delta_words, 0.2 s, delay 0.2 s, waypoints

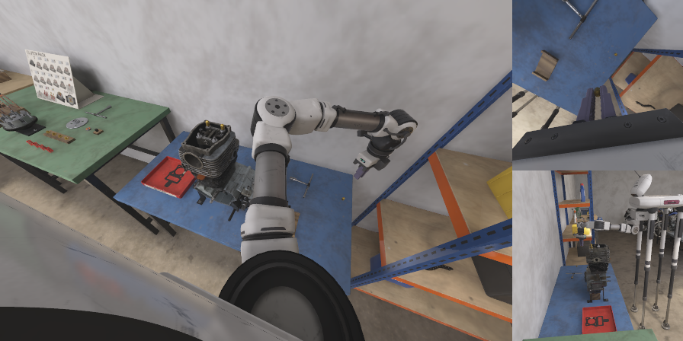R 390 503 403, 0 100 1, 88 0 47, 11. Base. Head 21 50. Camera 791, 0 77 64, 100 0 0

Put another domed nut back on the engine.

R left 50 up 107 near 17 ccw 29 close 11 B500500500 E501500
